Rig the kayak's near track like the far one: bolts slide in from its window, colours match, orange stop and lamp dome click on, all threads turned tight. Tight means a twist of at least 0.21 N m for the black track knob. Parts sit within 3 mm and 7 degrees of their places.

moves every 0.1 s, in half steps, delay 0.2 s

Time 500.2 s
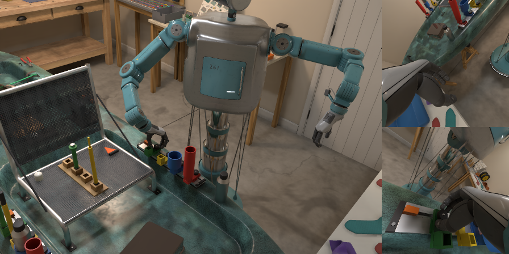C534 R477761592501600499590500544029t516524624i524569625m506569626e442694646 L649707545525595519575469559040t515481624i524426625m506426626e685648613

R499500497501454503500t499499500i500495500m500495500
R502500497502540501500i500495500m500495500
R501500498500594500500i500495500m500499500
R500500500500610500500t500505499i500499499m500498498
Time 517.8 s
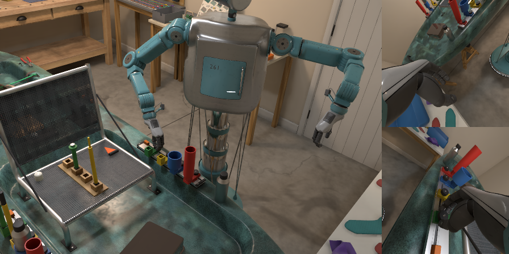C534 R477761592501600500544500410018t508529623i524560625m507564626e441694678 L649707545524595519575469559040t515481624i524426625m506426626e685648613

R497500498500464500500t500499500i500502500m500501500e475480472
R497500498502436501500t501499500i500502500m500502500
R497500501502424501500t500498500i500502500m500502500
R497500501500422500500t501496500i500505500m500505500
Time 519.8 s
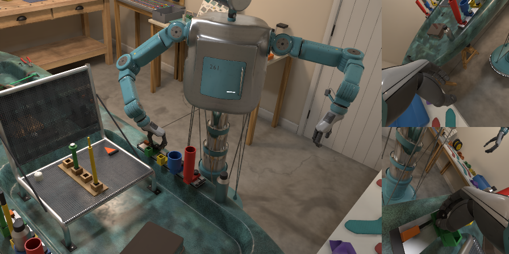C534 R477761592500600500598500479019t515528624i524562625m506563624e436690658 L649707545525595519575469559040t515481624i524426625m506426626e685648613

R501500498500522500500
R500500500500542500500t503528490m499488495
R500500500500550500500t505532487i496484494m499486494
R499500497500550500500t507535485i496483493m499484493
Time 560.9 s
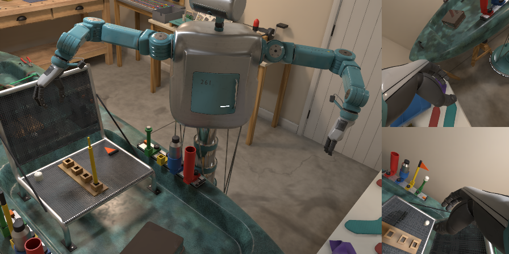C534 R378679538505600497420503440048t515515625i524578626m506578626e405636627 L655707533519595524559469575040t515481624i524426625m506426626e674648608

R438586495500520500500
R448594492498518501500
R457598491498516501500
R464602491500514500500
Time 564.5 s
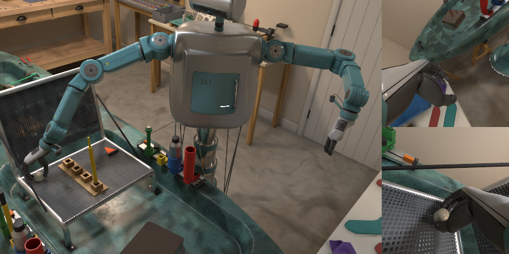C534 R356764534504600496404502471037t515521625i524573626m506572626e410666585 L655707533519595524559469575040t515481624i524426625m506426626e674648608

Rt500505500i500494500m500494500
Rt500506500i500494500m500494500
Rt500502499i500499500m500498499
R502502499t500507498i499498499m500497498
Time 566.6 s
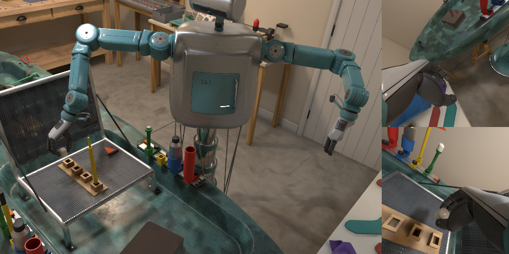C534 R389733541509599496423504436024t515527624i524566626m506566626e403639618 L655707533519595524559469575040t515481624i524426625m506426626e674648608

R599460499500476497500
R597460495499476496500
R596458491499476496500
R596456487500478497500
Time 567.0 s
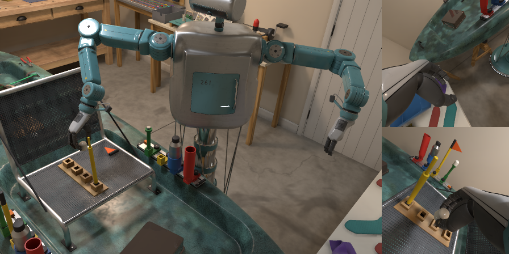C534 R410724542511599497436505423024t515527624i524566626m506566626e403636622 L655707533519595524559469575040t515481624i524426625m506426626e674648608

R596456479500476497500
R593456476499476496500
R592456475499476496500
R591456470500474497500
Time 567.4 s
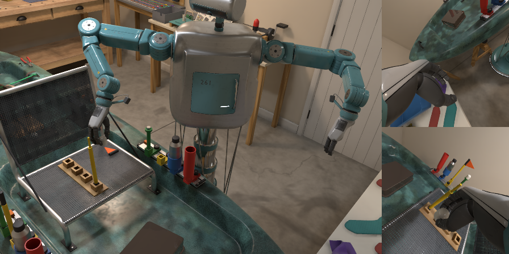C534 R428716539513599499448506415024t515527624i524566626m506566626e403637620 L655707533519595524559469575040t515481624i524426625m506426626e674648608

R590456464500470497500
R586458459501468494500
R571470462501470494500
R555484467500472497500
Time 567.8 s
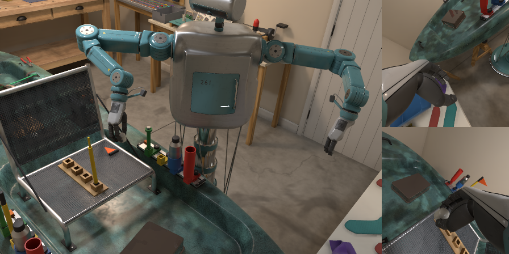C534 R451705532516599502469507405024t515527624i524566626m506566626e402643606 L655707533519595524559469575040t515481624i524426625m506426626e674648608

R532500480500476497500
R515508490500484497500
R503508498499492498500
hold
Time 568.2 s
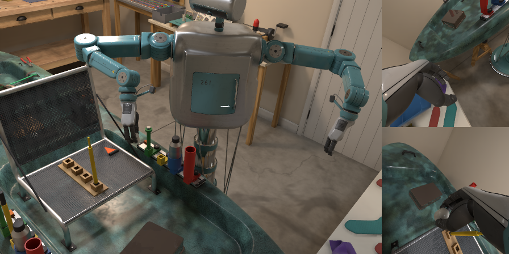C534 R461703526517598506487508401024t515527624i524566626m506566626e403646599 L655707533519595524559469575040t515481624i524426625m506426626e674648608

hold
hold
B500501498
B499501494
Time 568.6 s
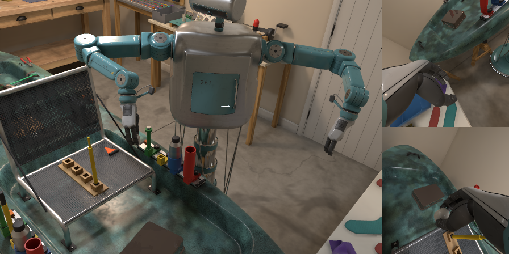C534 R461704526517598506490508401024t515527624i524566626m506566626e403646599 L655707533519595524559469575040t515481624i524426625m506426626e674648608

B499502489
B500504483
B500506476
B499507470
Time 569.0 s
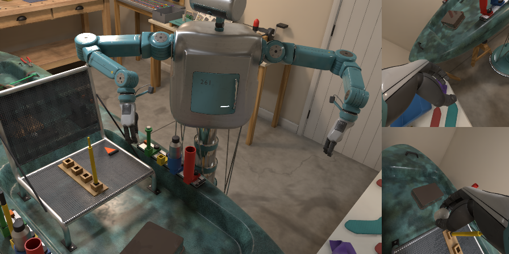C534 R459704528518598506488508401024t515527624i524566626m506566626e403646602 L654707531520595524560469573040t515481624i524426625m506426626e674648606

B499508465
B499509460
B499510454
B499511449
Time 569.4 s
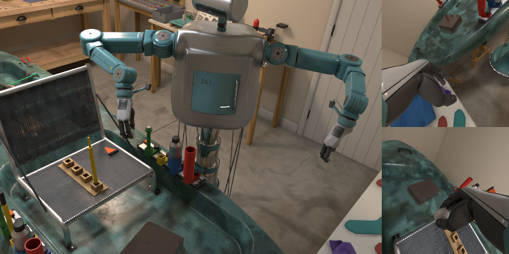C534 R454704537518598504478508403024t515527624i524566626m506566626e405646614 L648707520522595522567469567040t515481624i524426625m506426626e675648594

B498513445
B498514441
B499514437
B499515433
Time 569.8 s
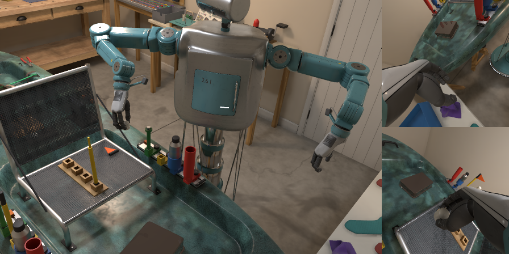C534 R447704552518598501463508408024t515527624i524566626m506566626e411646636 L635707504525595518577469555040t515481624i524426625m506426626e674648573

B499516429
B499517426
B498517424
Rt501511498i499494498 B498518422
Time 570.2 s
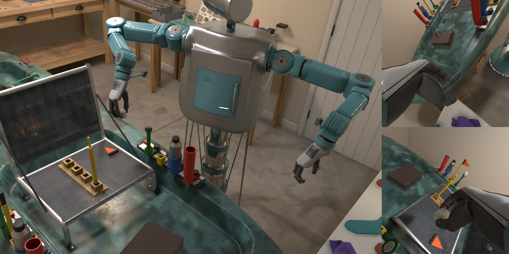C534 R441704576518598496441508419024t515527624i524566626m506566626e428646669 L612707484529595511588469535040t515481624i524426625m506426626e665648539

B499518420
B499518418
B499518417
B498519417
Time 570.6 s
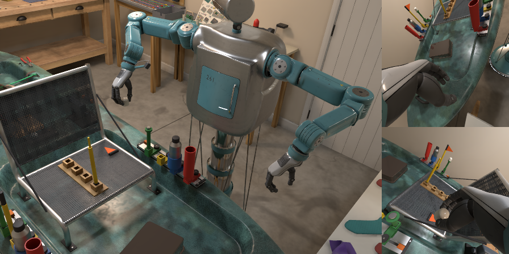C534 R441704602516598492423508436024t515526625i524566625m506565626e452646695 L584707471531595504594469512040t515481624i524426625m506426626e649648511

B498519418
B499519418
B499518418
B499518420
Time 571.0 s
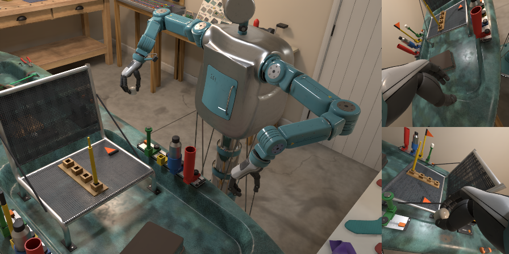C534 R447704625514598488411508455024t515526625i524566625m506565626e474646711 L557707465531595497595469490040t515481624i524426625m506426626e632648492

B499518422
B498517424
B498516427
B499516430
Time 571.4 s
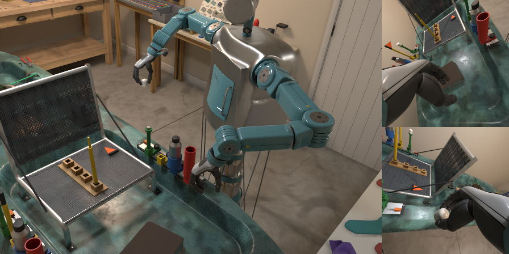C534 R459704648511598485403508479024t515526625i524566625m506565626e507646725 L525707465529595489589469467040t515481624i524426625m506426626e605648473

B499516433
B499514436
B499513441
B498512445
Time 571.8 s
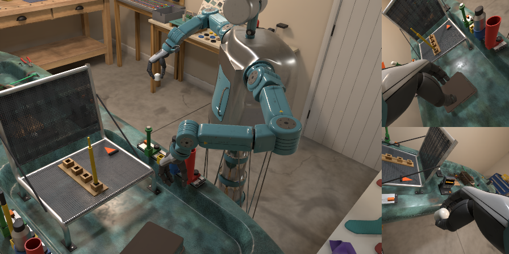C534 R475704667507598483400508503024t515526625i524566625m506565626e545646730 L496707473526595483579469447040t515481624i524426625m506426626e572648460

B498511450
B499510455
B499509460
B499508465
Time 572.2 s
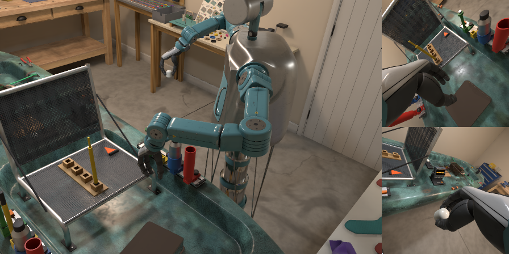C534 R489704677504598482402508519024t515526625i524566625m506565626e567646728 L479707482523595479569469435040t515481624i524426625m506426626e551648458

B499507471
B499505477
B500504483
B500503489
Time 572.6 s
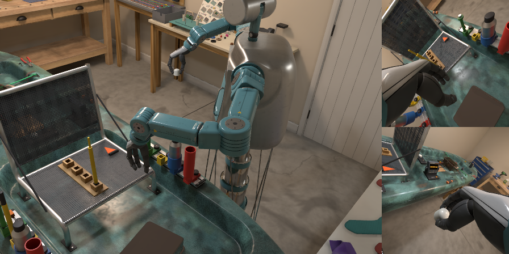C534 R497704681503598482404508527024t515526625i524566625m506565626e578646725 L470707488521595477563469429040t515481624i524426625m506426626e541648457

B500501495
hold
hold
hold
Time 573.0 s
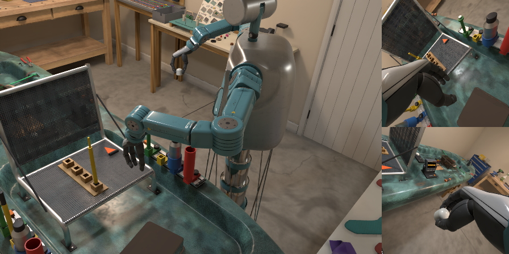C534 R499704682502598482405508530024t515526625i524566625m506565626e583646724 L467707491520595476561469427040t515481624i524426625m506426626e536648458

hold
R498492496500494500500
R497486492499488501500
R492480473497480503500
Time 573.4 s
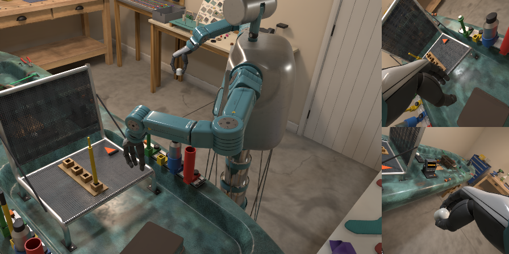C534 R499703682502598482405508529024t515526625i524566625m506565626e583646724 L467707491520595476561469427040t515481624i524426625m506426626e536648458

R483478451497474503500
R474482426497470503500
R467488409497470503500
R467494401497470503500
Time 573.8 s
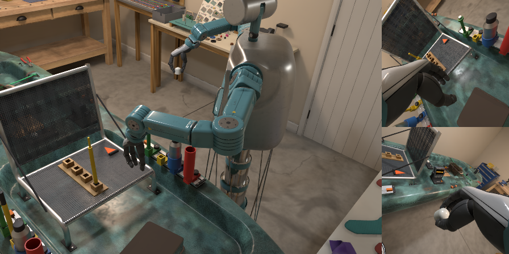C534 R496699675504598481401506513024t515526625i524566625m506565626e580646724 L467707491520595476561469427040t515481624i524426625m506426626e536648458

R467498401497472503500
R467502401496474502500
R467504401496476502500e405526463
R467508401497476500500e407524456
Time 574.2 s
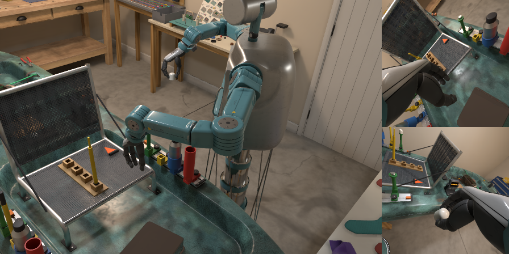C534 R489698653506598480400504491024t515526625i524566625m506565626e562653722 L467707491520595476561469427040t515481624i524426625m506426626e536648458

R464508401497476503500e412520453
R466510402497476503500
R466512402496476502500
R467516401496476502500
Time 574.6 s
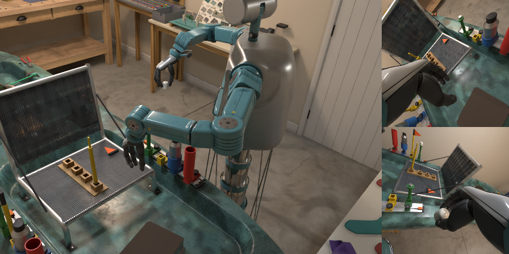C534 R482700632509597479404503473024t515526625i524566625m506565626e541659713 L467707491520595476561469427040t515481624i524426625m506426626e536648458

R469518402496476502500
R467522403496476502500
R467526403496474502500
R469532405496472502500
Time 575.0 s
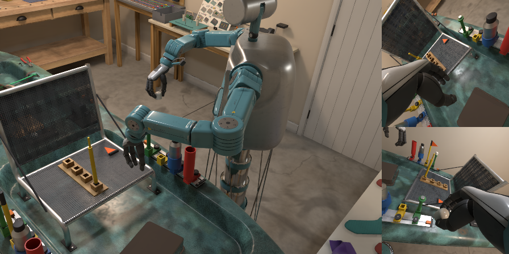C534 R474704608513597479411502454024t515526625i524566625m506565626e522665695 L467707491520595476561469427040t515481624i524426625m506426626e536648458

R470538409496472502500e459514423
R474546423496472502500
R478550441496472502500
R488546466496478502500
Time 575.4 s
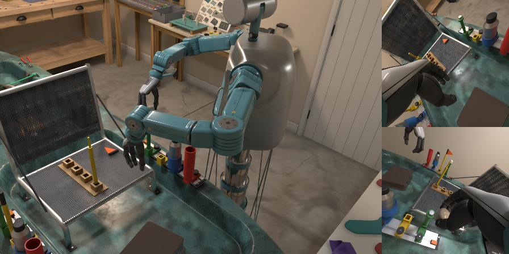C534 R469711590517596480421501438024t515526625i524566625m506565626e515668682 L467707491520595476561469427040t515481624i524426625m506426626e536648458

R494536486497486500500
R497520497
R500506500499498501500
hold
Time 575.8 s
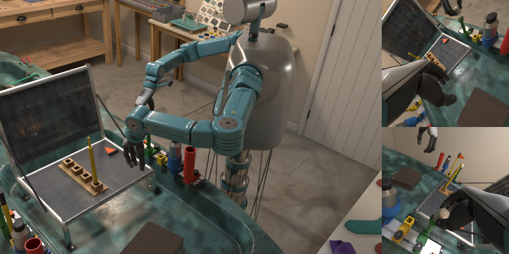C534 R466720584520596480431499428024t515526625i524566625m506565626e512672672 L467707491520595476561469427040t515481624i524426625m506426626e536648458

R499500501500500500500
hold
hold
hold
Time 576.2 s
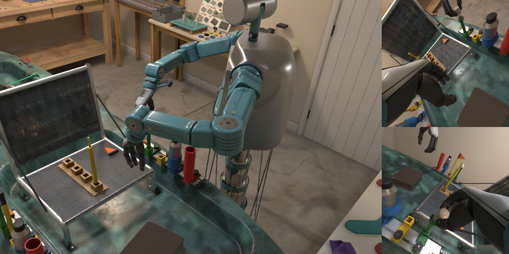C534 R466720584520596480431499427024t515526625i524566625m506565626e513672672 L467707491520595476561469427040t515481624i524426625m506426626e536648458

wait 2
R501504501
R501508501
R501510499
R500510500
R500508500
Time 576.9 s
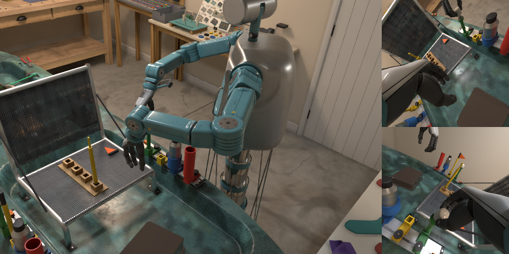C534 R466721584520596480431499427024t515526625i524566625m506565626e513673672 L467707491520595476561469427040t515481624i524426625m506426626e536648458

R500506500
R503504497
R504502496
R505502494
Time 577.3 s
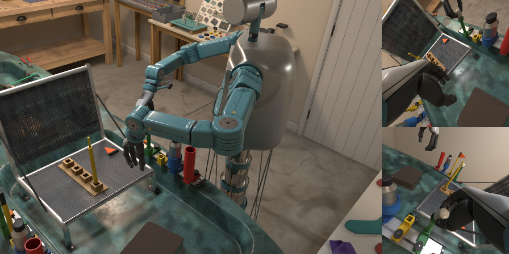C534 R467723584520596480431499427024t515526625i524566625m506565626e513674672 L467707491520595476561469427040t515481624i524426625m506426626e536648458

R504502496501500501500
R504500496504500507500
R504500496509500511500
R506502497512500511500
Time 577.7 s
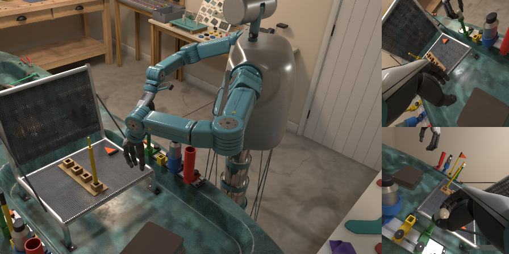C534 R467723583519596481431499427024t515526625i524566625m506565626e513674671 L467707491520595476561469427040t515481624i524426625m506426626e536648458

R504502498512500511500
R503502497510500512500
R503502497510500512500
R503502497512500511500
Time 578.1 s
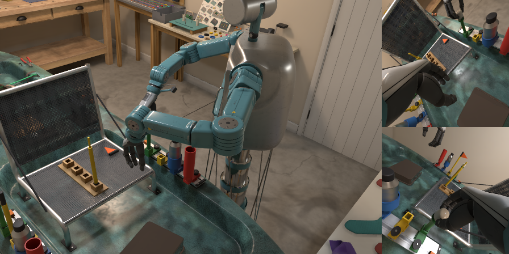C534 R468724582509599489431498427024t515526625i524566625m506565626e512673670 L467707491520595476561469427040t515481624i524426625m506426626e536648458

R501502499512500511500
R501506499509500508500
R501508499504500504500t502512497i500495499
R500506500
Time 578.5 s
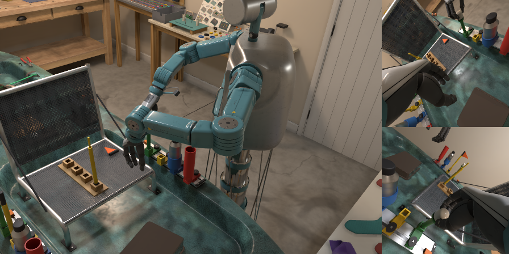C534 R468724582501600497431499427024t515526625i524566625m506565626e512672669 L467707491520595476561469427040t515481624i524426625m506426626e536648458

hold
hold
R500502500t501515496i499493498m500493498
R500506500t502525491i498488496m499488495
R500510500t503534486i497483494m499483493
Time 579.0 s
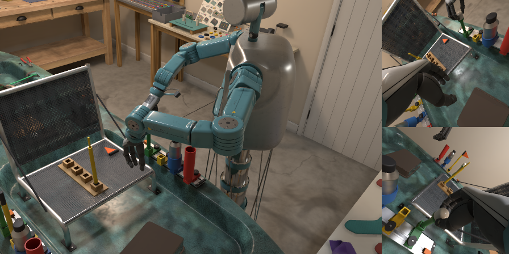C534 R468725582501600498431499427024t516527625i525566625m506565626e512673669 L467707491520595476561469427040t515481624i524426625m506426626e536648458

R500514500t503534486
R500520500500500500500i497483494
R501524501e501504499
R501528501
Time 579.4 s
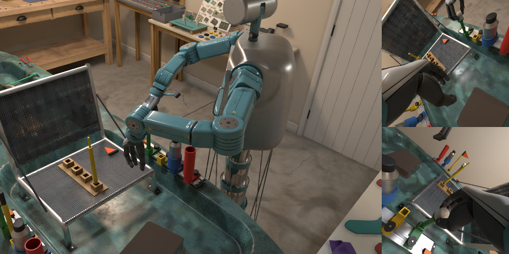C534 R468726582500600497432498427022t516528624i524566625m505565625e512673668 L467707491520595476561469427040t515481624i524426625m506426626e536648458

R500530503
R503530503
hold
R502518504
R502508504
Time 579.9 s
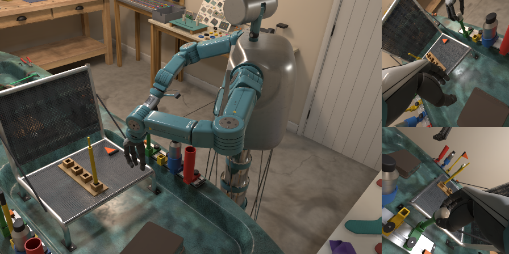C534 R468726582500600497432497427022t516528624i524566625m505565625e512673668 L467707491520595476562469427040t515481624i524426625m506426626e536648458

R500506503
hold
hold
R501498501
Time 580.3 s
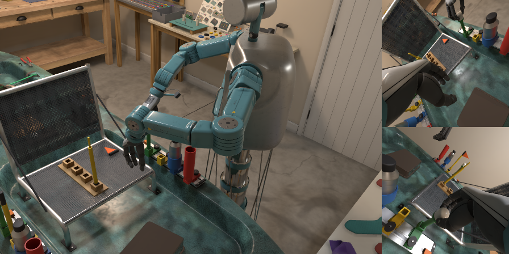C534 R468726582501600497432498427022t516528624i524566625m505565625e512672669 L467707491520595476561469427040t515481624i524426625m506426626e536648458

R500490500
R499488499
R500490500
hold
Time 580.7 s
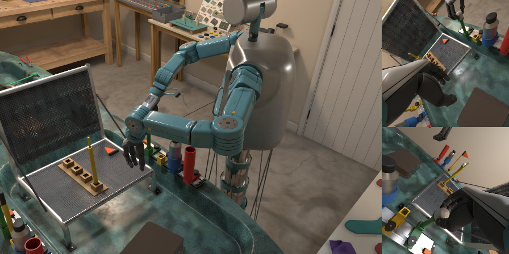C534 R468725582501600498431499427022t516528624i524566625m505565625e511672669 L467707491520595476561469427040t515481624i524426625m506426626e536648458

hold
hold
R500504500
R500506500
R500508500
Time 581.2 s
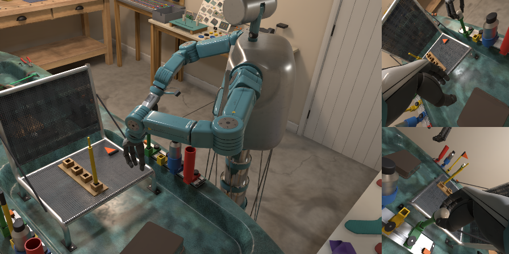C534 R468724582501600498431499427022t516528624i524566625m505565625e511671669 L467707491520595476561469427040t515481624i524426625m506426626e536648458

R500508500
hold
hold
hold
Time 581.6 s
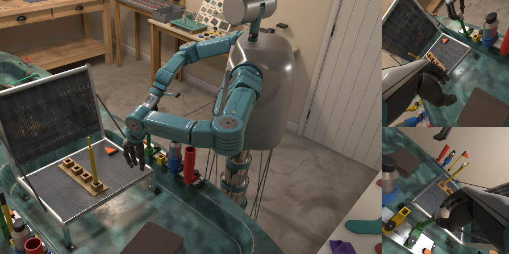C534 R468725582501600498431499427022t516528624i524566625m505565625e512672669 L467707491520595476561469427040t515481624i524426625m506426626e536648458

Rt501518495i499491498m500491497 Lt500498500i500501500m500501500
Rt500501500i500499500m500499500 Lt500489498i500505499m500505498
Rt500499500i500501500m500501500 Lt500498500i500502500m500502500
Rt500499500i500502500m500502500 Lt500492499i500504500m500504499
Rt500499500i500502500m500502500 Lt501483495i499509498m500509497
Rt500498500i500502500m500502500 Lt500503500i500499500m500499500
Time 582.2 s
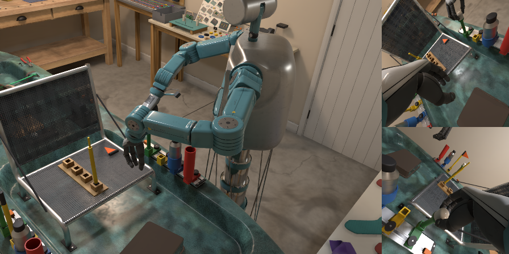C534 R468725582501600498431499427027t516525624i525568626m505567626e512672669 L467707491520595476561469427030t515475624i524429625m506430625e536648458

Rt500492500i499508500m500508500 Li501496501
Rm501508500 Lt499512503i501495501
Ri500505500m501506499
Rt499499500i500501500
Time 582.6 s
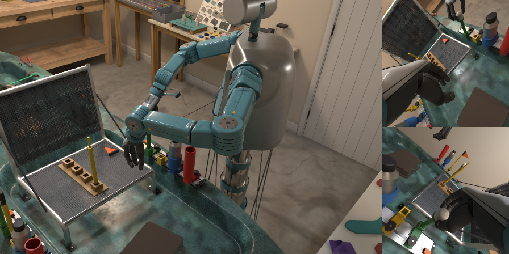C534 R468725582501600498431499427037t516521625i524573626m505572626e512672669 L467707491520595476561469427031t515475623i524429625m506430625e536648458

hold
hold
R500490500
R500474500
R499456501
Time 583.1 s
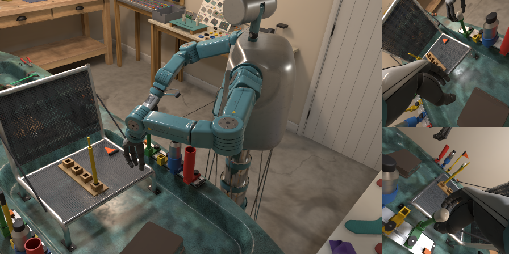C534 R468725582501600498431499427043t515518625i524576626m506576625e512672669 L467707491520595476561469427034t515478625i524429625m506429625e536648458

R502442504503502500500
R508436521504504498500
R513438548505506494500
R521446574505506494500e510458559
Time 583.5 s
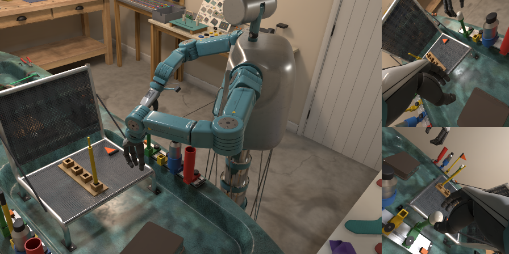C534 R468715583501600499431499428043t515518625i524576626m506576625e510666671 L467707491520595476561469427034t515478625i524429625m506429625e536648458

R525458593505506494500
R529468601505506494500
R530476602505506494500
R529480604505506494500
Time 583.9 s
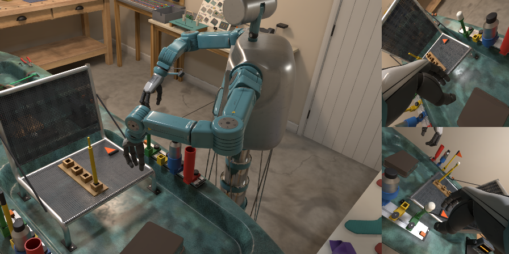C534 R473704600504600502427505431043t515518625i524576626m506576625e515659686 L467707491520595476561469427034t515478625i524429625m506429625e536648458

R529484604505506494500
R530486605505506494500
R530490605505504494500e569478567
R530492605504504493500e576474566
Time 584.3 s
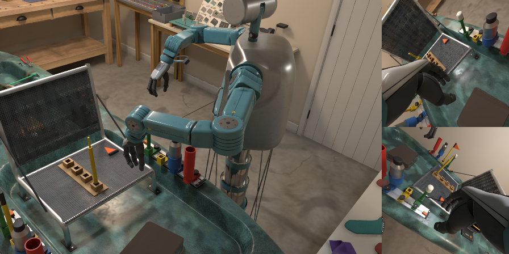C534 R480700623508600505425509435043t515518625i524576626m506576625e528656703 L467707491520595476561469427034t515478625i524429625m506429625e536648458

R530492605503504494500
R529492607504506496500
R529494604504506496500
R529496604504504496500
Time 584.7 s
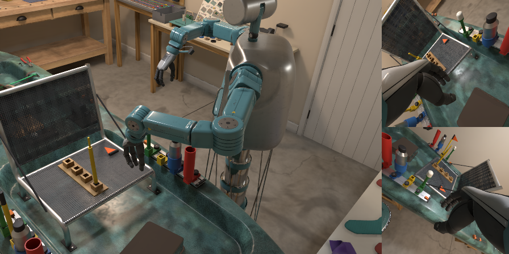C534 R485698643511599507423513437043t515518625i524576626m506576625e540652713 L467707491520595476561469427034t515478625i524429625m506429625e536648458

R530498605505504494500
R529500607505504494500
R529502607505506494500
R530504605504506496500
